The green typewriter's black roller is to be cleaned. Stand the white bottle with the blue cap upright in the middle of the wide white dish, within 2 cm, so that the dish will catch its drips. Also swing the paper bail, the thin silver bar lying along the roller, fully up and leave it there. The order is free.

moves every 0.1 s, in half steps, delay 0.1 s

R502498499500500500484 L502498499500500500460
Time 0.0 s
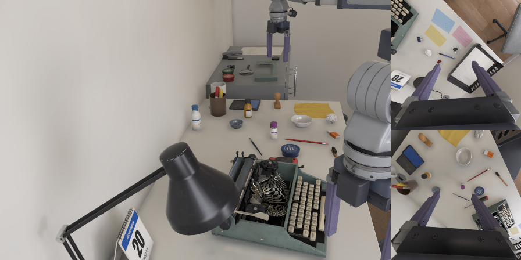C527 R571606593500600500551500414080e590543576 L548606345500600500551500414080e569543357

R490498501501504502500 L500498513501498504460
R474498504501508504500 L501498535503494509460
R452498507504516507500 L501496567508488516500
R432498512505522509500 L501494592509484522460
R418496514504526511500 L498490608513482525460
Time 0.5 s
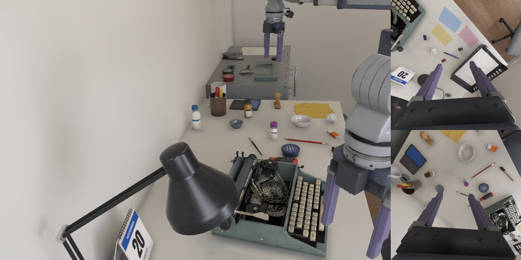C527 R565606594497600502544503410064e587543577 L548605354492600503555507417065e573543362

R411496517504528513500 L495488613513482527460
R411496517504530513500 L493484612515482527464
R410494515502530514500 L491480613515482527500
R410494515502530514500 L488478611517482526500
R408492515502528514500 L486474612517482526500
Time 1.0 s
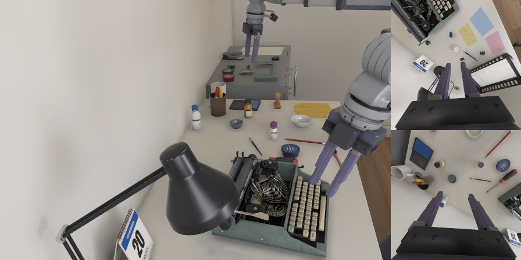C527 R543605598488599506520509402064e572543579 L546602382469595511564529429020e587543383

R408492515503528516500 L484470611519482525500
R410490515501528516500 L483468609519484525500
R412490514499528517500 L480466606521484525500
R411490517499528515500 L478462606521486525500
R410490515499528515500 L478460606521486525500
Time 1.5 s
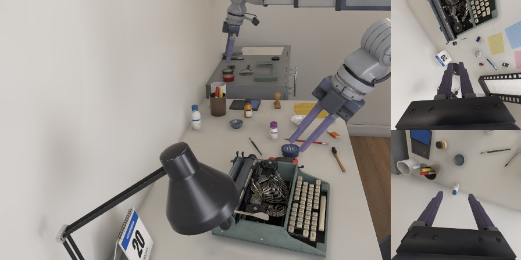C527 R520604602477597512494511401064e557543581 L541595409448583519565553445015e597543403

R410488515499528515500 L476458605523486524500
R412488514499528517500 L473456604523486524500
R410486515499528517500 L470452602523488524500
R410486515497528518500 L470452602522488522500
R415486515497526518500 L469450599524490522500
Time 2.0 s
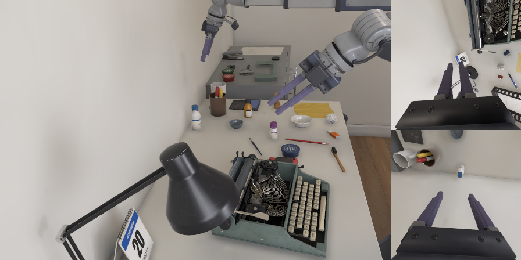C527 R499602606469594517472508404064e540543583 L535586433432569525558572462015e603543422

R426486512497522516500 L470450594524490522500
R442488509497518511500 L472454583521492518500
R461490504499512509500 L478464562517494513500
R477492501498508507500 L485474539511496509500
R491494499 L494484519506498506500
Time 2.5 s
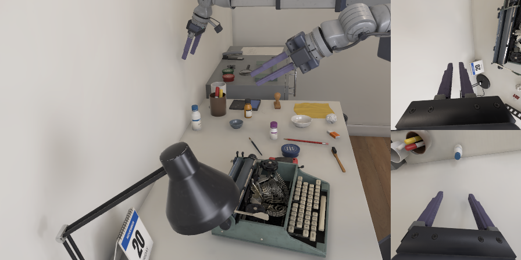C527 R481600609462590521454501411064e528543584 L527575456420551530548586481015e603543437

R497496499
hold
L501498497
hold
R502496499
L501498497
hold
L503498495
hold
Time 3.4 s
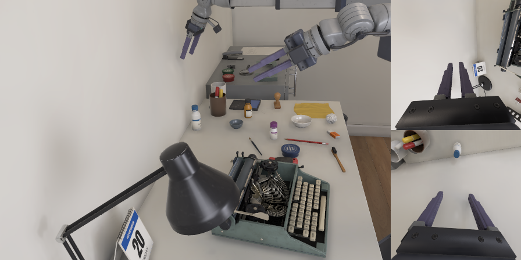C527 R481599609461590520453500412064e527543585 L527574458418549530546587483015e603543439

hold
hold
R501498497 L502500499
R501506497e498508501 L502506499e500508500
R501516497e498520501 L501516497e500520500
R502528499e498532501 L501530497e498532501
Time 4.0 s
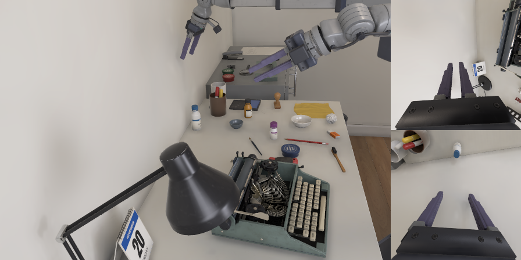C527 R481600609461590520453500412064e527543585 L527574458418549530546587483015e603543439

R502540499e498542501 L501540497e498542501
R500550500e494548502 L502550499e496548501
R499556498e491550503 L500558500e494550502
R501558497e491548503 L499560498e494548502
R501554497e496548501 L501554497e496548499
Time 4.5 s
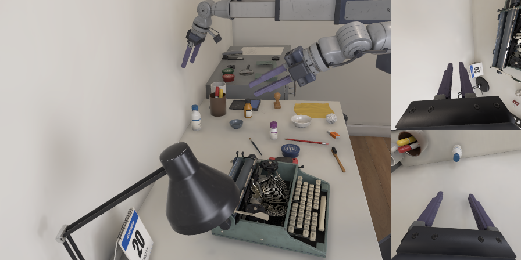C527 R481609610461590520453500412064e527554585 L527584458419550530546587483015e603554439

R501554497e496548501 L503552497e500548500
R502554499e498548501 L501550497e500548500
R502554499e498548501 L501552497e498548501
R502556499e496548501 L501554497e498548501
R501556497e498548501 L502554499e498548501
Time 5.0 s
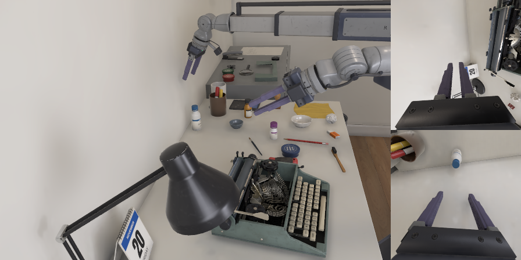C527 R481623609462591520453500412064e526566585 L527598458419551530547586482015e603566439

R501554497e498548501 L502552499e498548501
R499552498e498548501 L500550500e498548501
R502554499e498548501 L501550497e498548501
R502554499e496548501 L501552497e498548501
R502554499e498548501 L501552497e500548500
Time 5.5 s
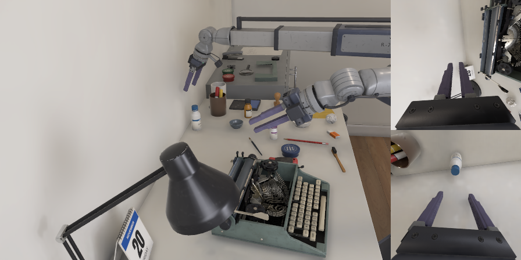C527 R481636609462591520453500412064e527579585 L527610458419551530548586482015e603579439

R499552498e498548501 L501550497e498548501
R501554497e498548501 L501550497e498548501
R501552497e498548501 L502550499e500548500
R502548499e502548499 L500546500e500548500
R502536499e505542496 L502534499e502542499
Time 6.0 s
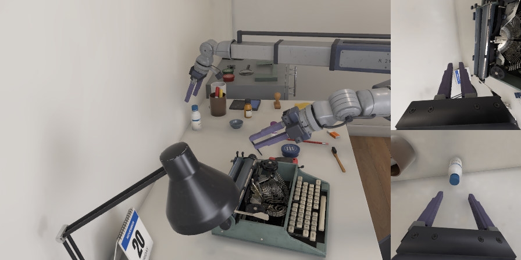C527 R481648609462590520453500412064e527591585 L527623458419550530547586483015e603591439

R502522499e503528497 L501522497e502528499
R501508497
hold
hold
R504496505
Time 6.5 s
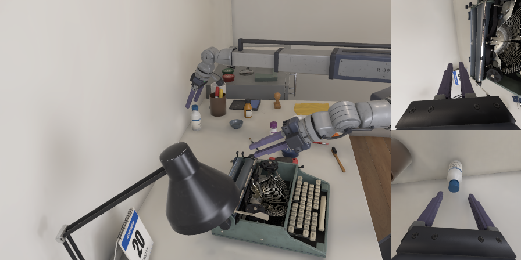C527 R481654609461590520453500412064e527597585 L527628458418549530546587483015e603597439

R507498508502502499500
R507498508
hold
hold
hold
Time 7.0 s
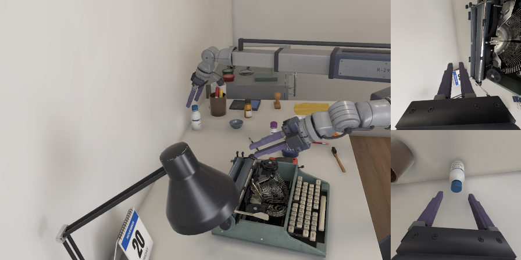C527 R481654611462590521452500412064e528597585 L527628458418549530546587483015e603597439

R501502497 L502502499
R501514497e500518500 L502514499e500518500
R501530497e501534502 L502532499e500534500
R500546500e495544504 L499548498e496544501
R500558500e492550507 L499560498e494550500
R500558500e493550504 L501558497e496550501
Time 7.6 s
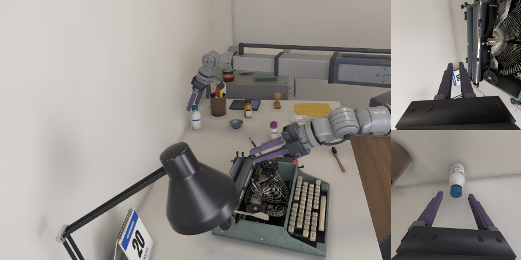C527 R482659611462590521452500412064e528603585 L527634458419549530546587483015e603603439

R501556497e495548504 L502556499e498548501
R501552497e499548503 L502552499e500548500
R501546497e504548499 L501544497e502548499
R500532500e506538498 L501528497e504538499
R502512499
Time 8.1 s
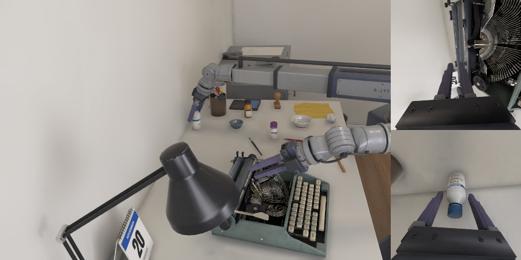C527 R481671611463591521452500412064e527615586 L527646458419551530548586482015e603615439

hold
hold
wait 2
R499496498500500500472
hold
hold
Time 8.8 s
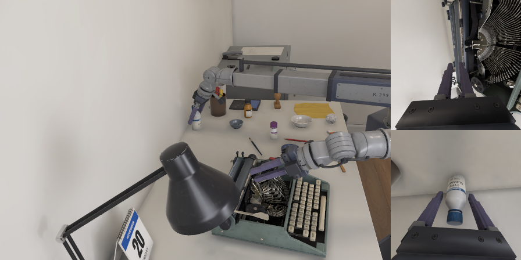C527 R481674611461590521452500412064e528618585 L527649458418549530546587483015e603618439

R502496499
hold
hold
hold
hold
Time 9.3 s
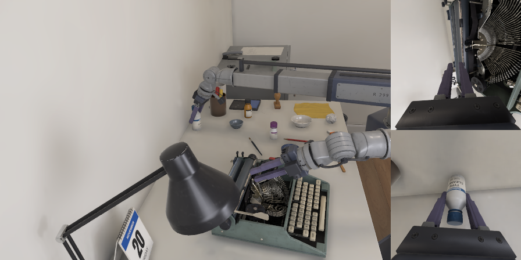C527 R481674611461590521452500412043e528618585 L527649458418549530546587483015e603618439

R501496497500500500492
hold
hold
hold
hold
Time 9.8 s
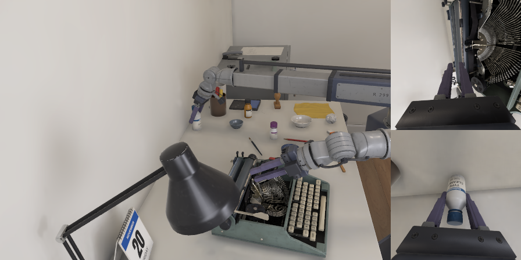C527 R482674611461590521452500412043e528618585 L527649458418549530546587483015e603618439

hold
hold
hold
R500488500e499490503 L499488498e498490501
R500472500e499474503 L501472497e498474501
R502454499e501460502 L502456499e500460500
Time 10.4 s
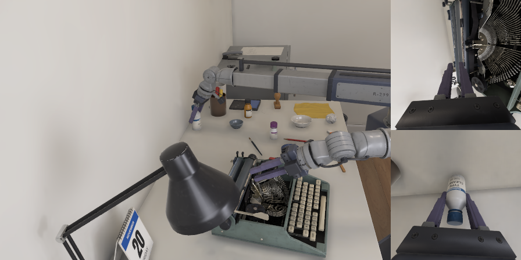C527 R481673611461590521452500412043e528617585 L527648458418549530546587483015e603617439

R502446499e502452499 L502448499e500452500
R502448499e500452500 L502450499e498452501
R502460499e498464501 L501462497e500464500
R501480497
hold
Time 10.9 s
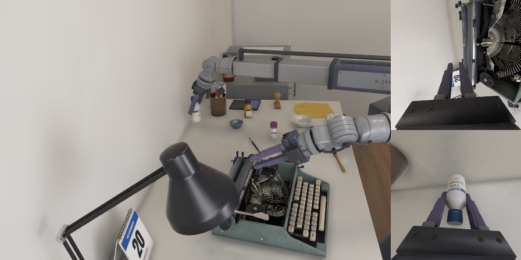C527 R482663611462590521452500412043e528607585 L527638458418549530546587483015e603607439

hold
hold
hold
R520496498500508500500
R541496497500516500500
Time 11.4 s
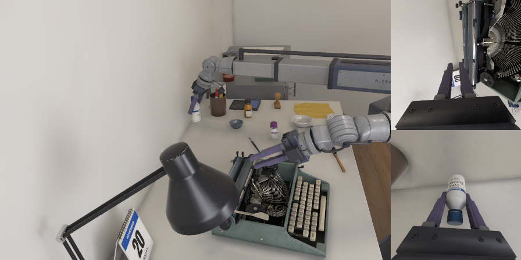C527 R482663611462590521452500412043e528607585 L527638458418549530546587483015e603607439

R566496497500526500500
R581496497500532500500
R589496496500536500500
R591496495500538500500
R589496494500538500500
